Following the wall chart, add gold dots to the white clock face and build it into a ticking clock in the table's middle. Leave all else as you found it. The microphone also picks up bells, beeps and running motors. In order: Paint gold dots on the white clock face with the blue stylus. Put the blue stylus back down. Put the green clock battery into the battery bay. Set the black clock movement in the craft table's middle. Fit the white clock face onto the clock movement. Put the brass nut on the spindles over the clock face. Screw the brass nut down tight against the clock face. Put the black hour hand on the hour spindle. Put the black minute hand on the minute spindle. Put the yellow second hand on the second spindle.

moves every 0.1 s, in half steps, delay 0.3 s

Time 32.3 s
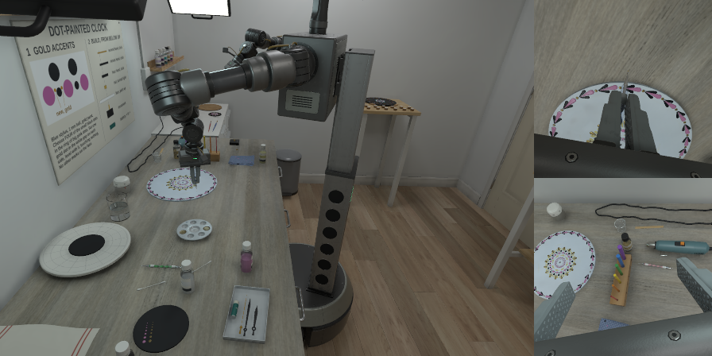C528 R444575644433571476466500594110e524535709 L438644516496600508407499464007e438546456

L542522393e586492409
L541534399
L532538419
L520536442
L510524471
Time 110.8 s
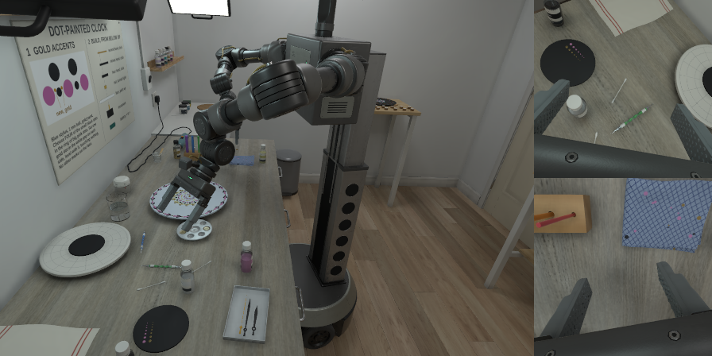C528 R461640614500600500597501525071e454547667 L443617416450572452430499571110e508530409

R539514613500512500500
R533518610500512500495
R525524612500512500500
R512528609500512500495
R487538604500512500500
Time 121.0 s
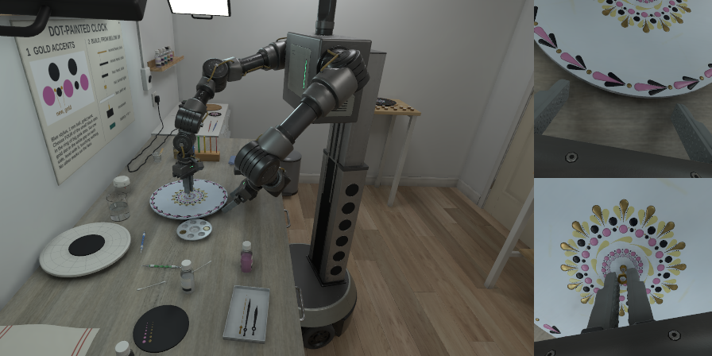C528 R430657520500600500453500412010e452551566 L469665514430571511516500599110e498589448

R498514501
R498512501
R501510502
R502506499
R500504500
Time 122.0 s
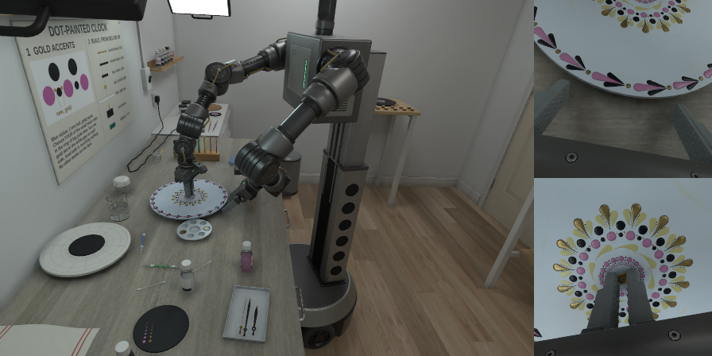C528 R430662520500600500465500406010e454554564 L469665514430571511516500599110e498589448

R500506500500588500500
R500506500500612500500
R500506500500618500500
R500506500500618500500
R500506500500620500500
R500506500500620500500
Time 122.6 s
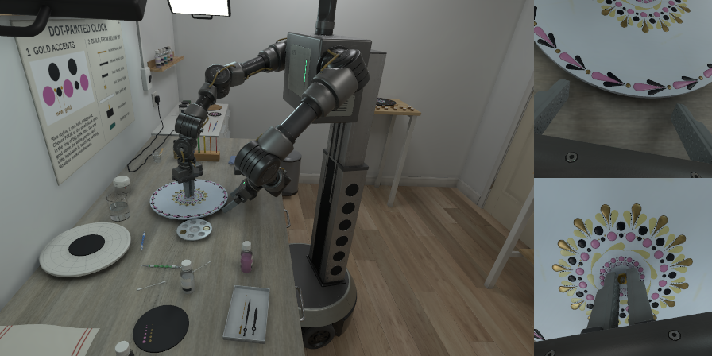C528 R430662520500600500425500434010e455557565 L469665514430571511516500599110e498589448

R500506500500620500500
R500506500500620500500
R500506500500622500500
R500506500500620500500
R500506500500620500500
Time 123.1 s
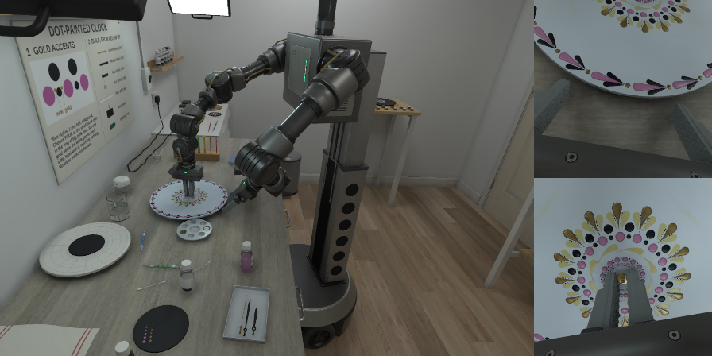C528 R430662520500600500402500519010e456563566 L469665514430571511516500599110e498589448

R500506500500618500500
R500504500500620500500
R500504500500620500500
R500504500500618500500
R500504500500618500500
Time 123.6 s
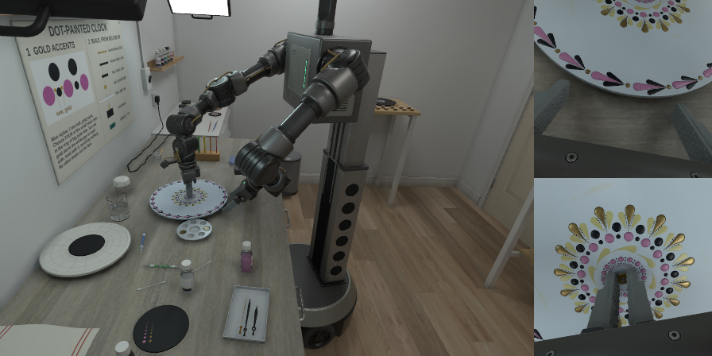C528 R430662520500600500465500594010e457567567 L469665514430571511516500599110e498589448

R501504502500620500500
R501504502500620500500
R501504502500620500500
R501504502500620500500
R501504502500620500500
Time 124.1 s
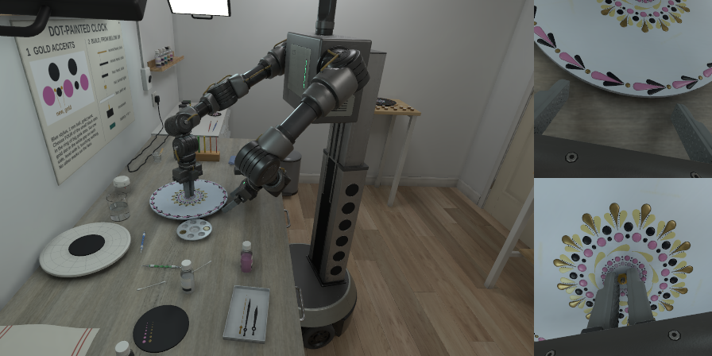C528 R430662520500600500569500572010e459571568 L469665514430571511516500599110e498589448

R501504502499618498500
R500504500499620498500
R501504502500620500500
R501504502500620500500
R501504502500620500500
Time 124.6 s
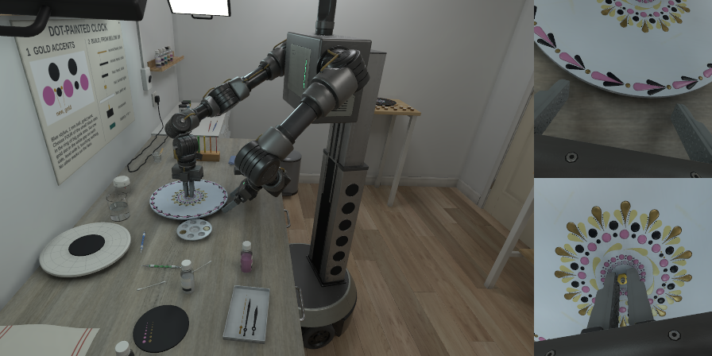C528 R430662520500600500598500479010e460574570 L469665514430571511516500599110e498589448

R500504500500612500500
R500504500500574500500
R500502500500532500510
hold
hold
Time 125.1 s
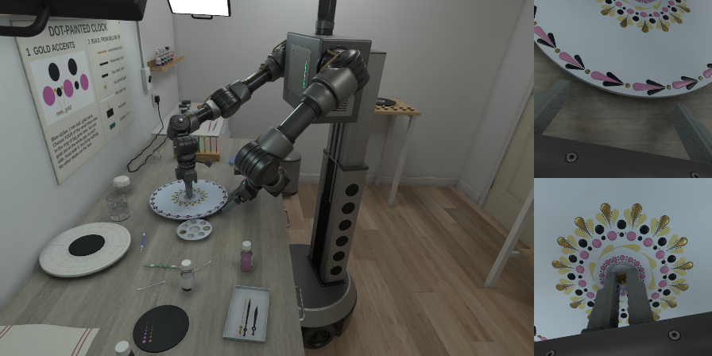C528 R430662520500600500534500406010e461579572 L469665514430571511516500599110e498589448

hold
hold
hold
hold
hold
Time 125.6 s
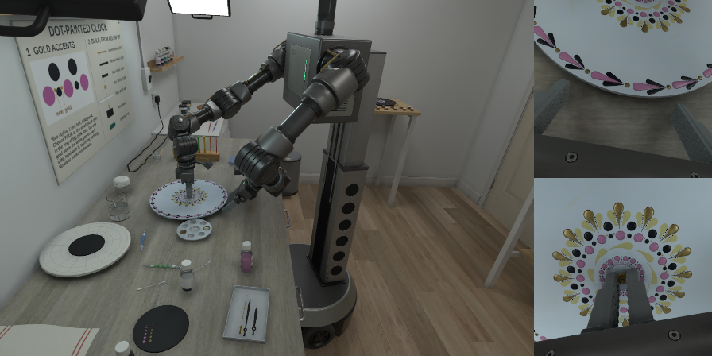C528 R430662520500600500521500402010e462579572 L469665514430571511516500599110e498589448

R501500502500494500500
R501498502500456500500
R500498500500414500500
R500498500500390500500
R500500500500384500500
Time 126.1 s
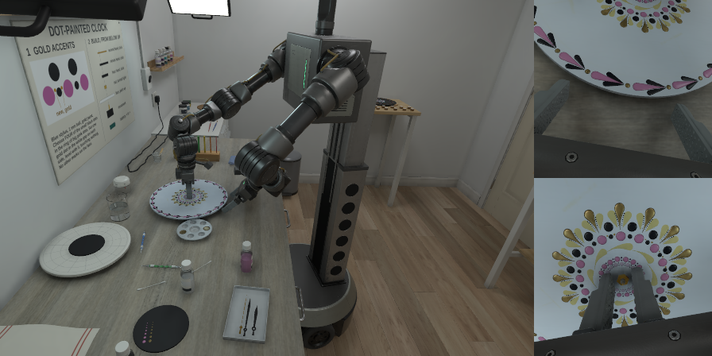C528 R430662520500600500525500403020e462579572 L469665514430571511516500599110e498589448

R500500500500384500500
R500498500500384500500
R500498500500384500500
R500500500500382500500
R500500500500384500500
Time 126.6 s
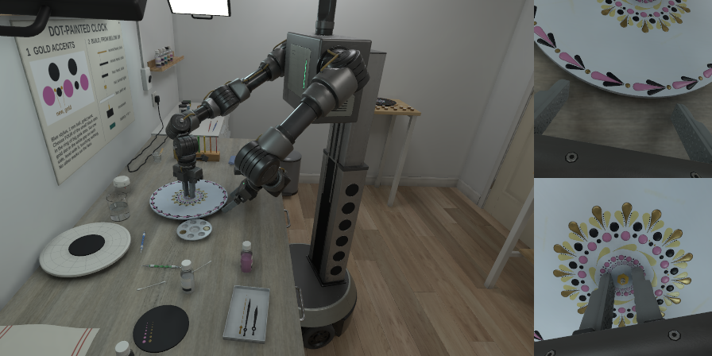C528 R430662520500600500593500463020e460576571 L469665514430571511516500599110e498589448

R501500502500384500500
R500498500500384500500
R500500500500384500500
R500500500500384500500
R500500500500384500500
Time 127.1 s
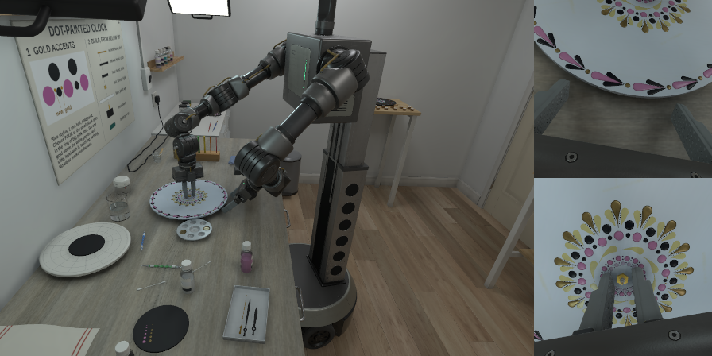C528 R430662520500600500580500560020e459573570 L469665514430571511516500599110e498589448

R500500500500386500500
R500500500500386500500
R500498500500384500500
R502498499500384500500
R500498500500384500500
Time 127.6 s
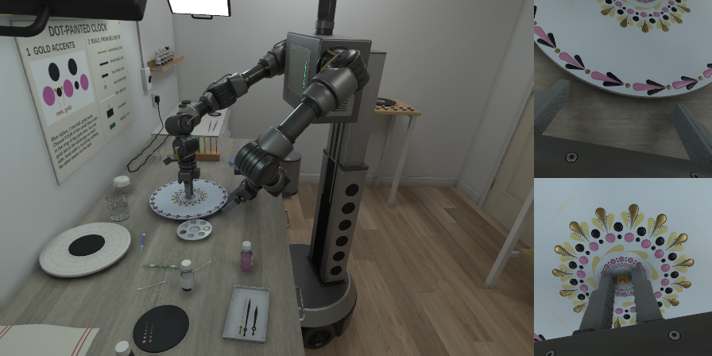C528 R430662520500600500493500600020e458569568 L469665514430571511516500599110e498589448

R500500500500384500500
R500500500500384500500
R502500499500384500500
R500500500500386500500
R500500500500384500500
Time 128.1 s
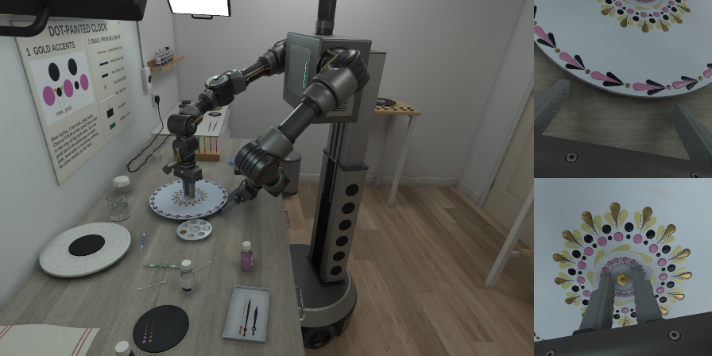C528 R430662520500600500417500556020e456565567 L469665514430571511516500599110e498589448

R500500500500384500500
R500500500500392500500
R500498500500430500500
R501498502500470500480
hold
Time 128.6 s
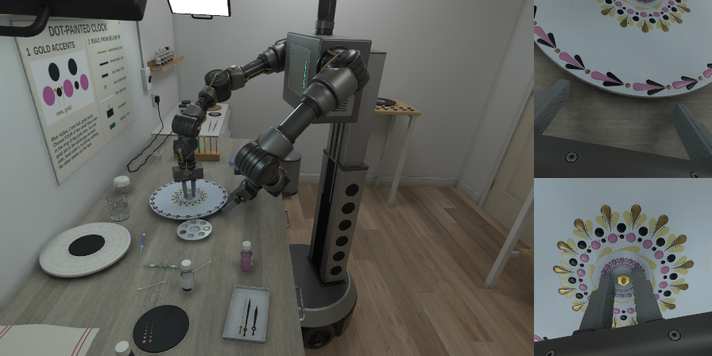C528 R430662520500600500413500451020e455560566 L469665514430571511516500599110e498589448

hold
hold
hold
hold
R500504500
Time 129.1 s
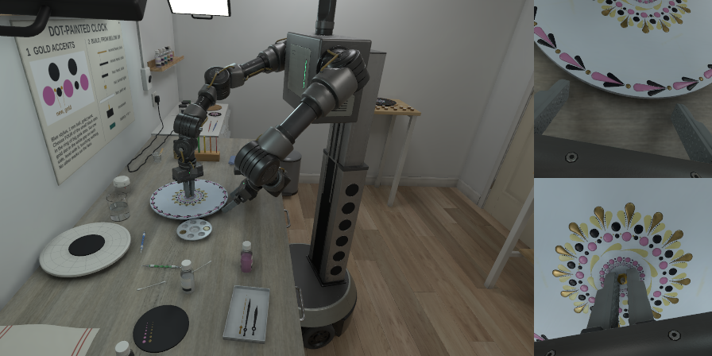C528 R430662520500600500426500433010e455558565 L469665514430571511516500599110e498589448

R500506500500508500500
R499506498500546500500
R499506498500588500500
R500506500500614500500
R500506500498620501500
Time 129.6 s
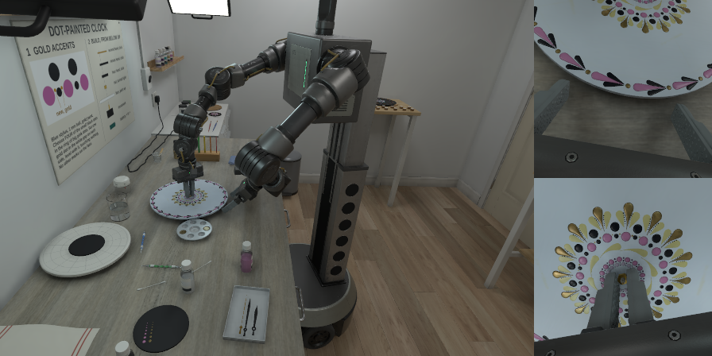C528 R430662520500600500423500436010e455558565 L469664514430571511516500599110e498589448

R500506500498622501500
R500506500500620500500
R500506500499622498500
R500506500499622498500
R501506502500622500500
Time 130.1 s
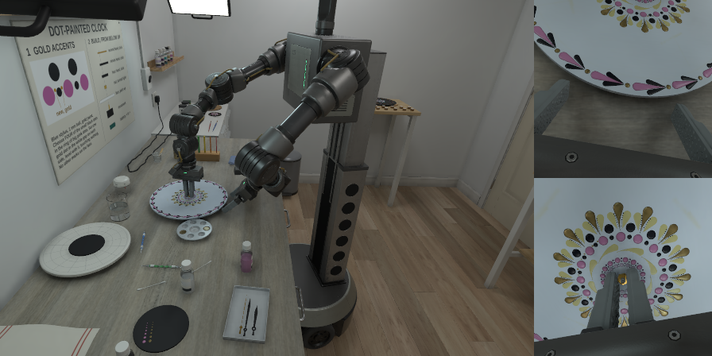C528 R430662520499600500402499517010e456563566 L469665514430571511516500599110e498589448

R501506502500622500500
R501506502500622500500
R501506502500622500500
R501506502500620500500
R501506502500622500500
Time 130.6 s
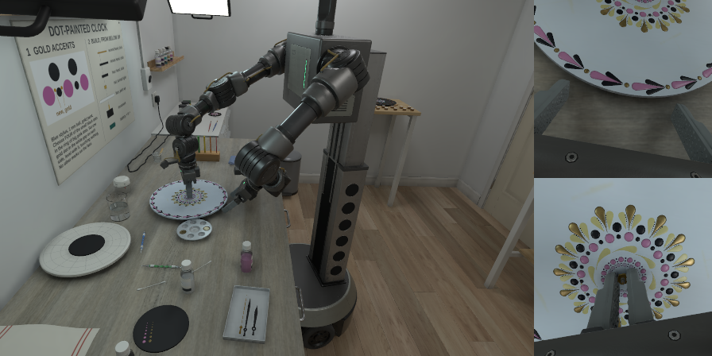C528 R430662520500600500475500597010e458568567 L469665514430571511516500599110e498589448

R501506502500622500500
R501506502499622498500
R501506502499620498500
R501506502500622500500
R501506502500622500500
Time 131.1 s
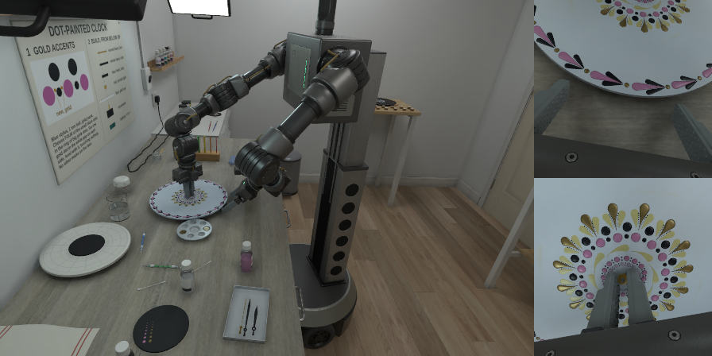C528 R430662520500600500571500571010e459571568 L469665514430571511516500599110e498589448

R501506502500622500500
R501506502499622498500
R501504502499622498500
R501504502500620500500
R501504502500620500500
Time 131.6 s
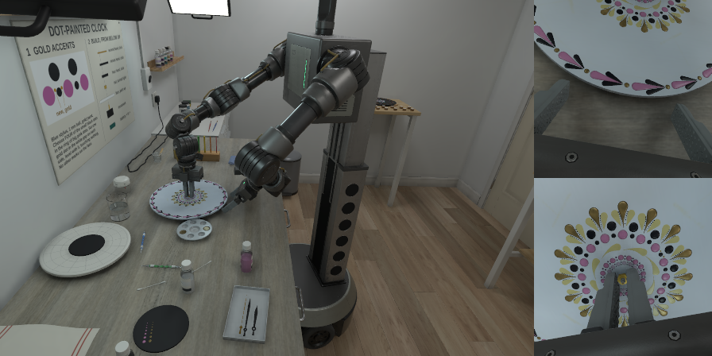C528 R430662520500600500597500474010e460575570 L469665514430571511516500599110e498589448

R501504502500622500500
R501504502499614498500e506516508
R501504502499576498500
R501502502500532500510
hold
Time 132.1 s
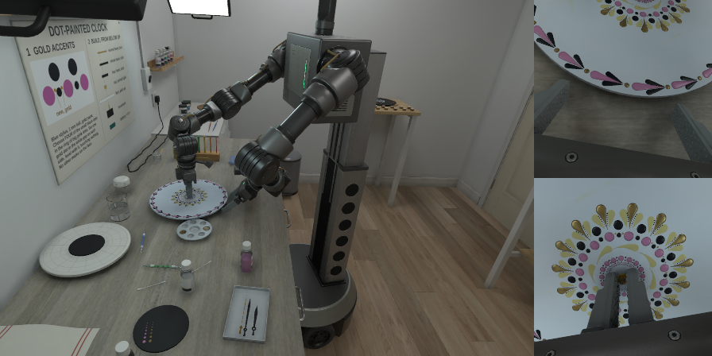C528 R430662520500600500528500404010e462580572 L469665514430571511516500599110e498589448

hold
hold
R500500500500494500500
R500500500500456500500
R500500500500414500500
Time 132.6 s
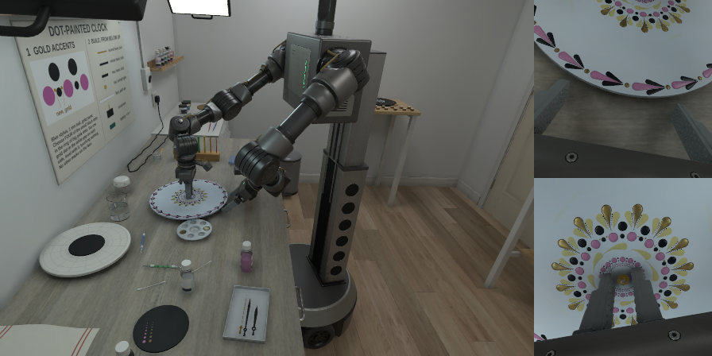C528 R430662520500600500505500400020e462581572 L469665514430571511516500599110e498589448

R501500502500390500500
R501500502500384500500
R500500500500384500500
R500500500500382500500
R500500500500382500500
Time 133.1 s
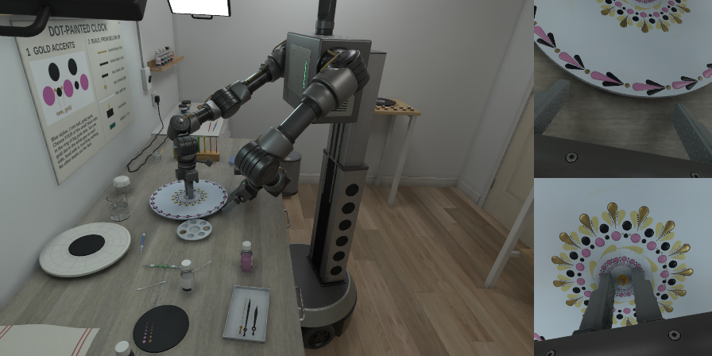C528 R430662520500600500559500419020e461579572 L469665514430571511516500599110e498589448

R500500500500384500500
R500500500500386500500
R500500500500384500500
R500500500500384500500
R499500498500384500500
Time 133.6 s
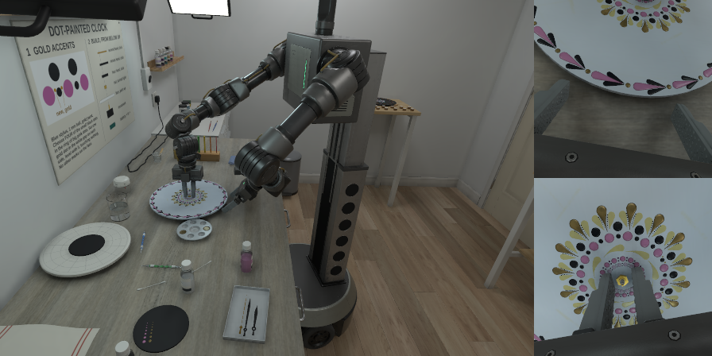C528 R430662520500600500600500507020e460575571 L469665514430571511516500599110e498589448

R500500500500384500500
R500500500500384500500
R500500500500384500500
R502500499500384500500
R502500499500384500500
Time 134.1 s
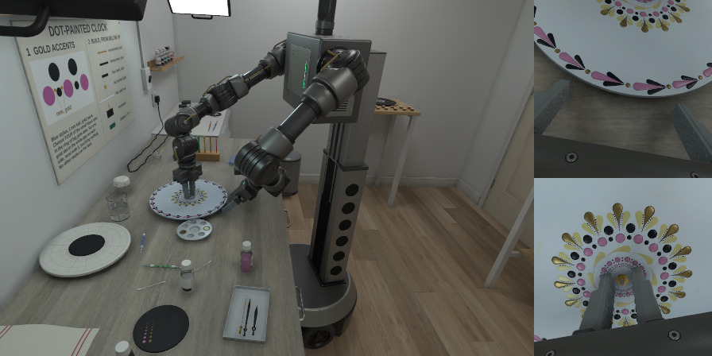C528 R430662520500600500547500588020e459571568 L469665514430571511516500599110e498589448

R500500500500384500500
R500500500500384500500
R500500500500384500500
R500500500500384500500
R501500502500384500500
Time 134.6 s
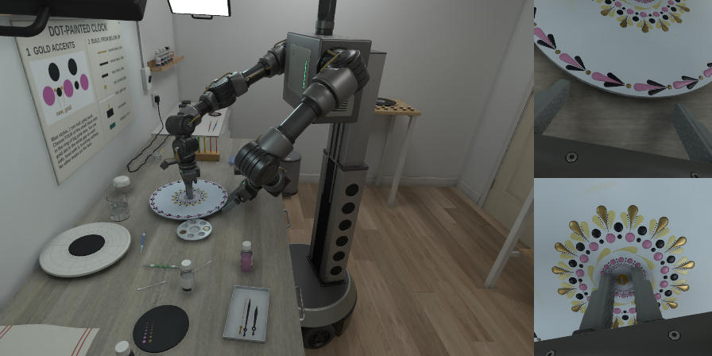C528 R430662520500600500451500587020e458568567 L469665514430571511516500599110e498589448

R500500500500384500500
R501500502500386500500
R500500500500386500500
R498500501500392500500
R500500500499428498500
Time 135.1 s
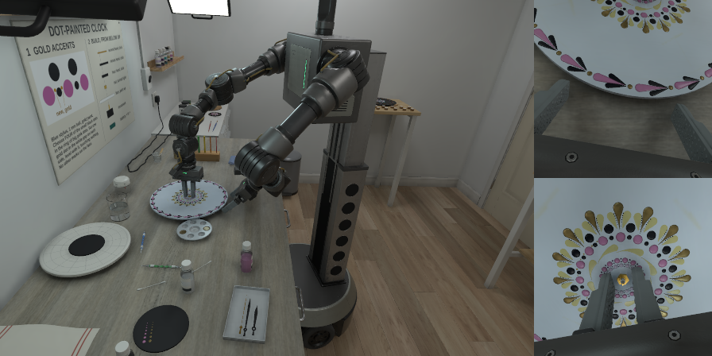C528 R430662520500600500400500505020e456564566 L469665514430571511516500599110e498589448

R500500500500470500480
R500500500
hold
hold
hold
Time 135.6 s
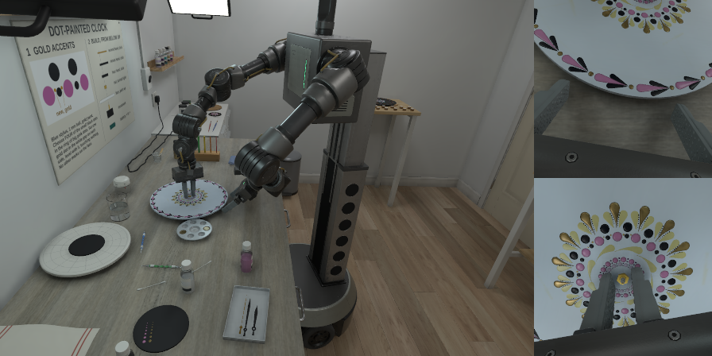C528 R430662520500600500416500446012e455560566 L469665514430571511516500599110e498589448

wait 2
R500502500
R500502500500508500500
R500504500500546500500
R500504500500586500500
R500504500500612500500
R500504500500618500500
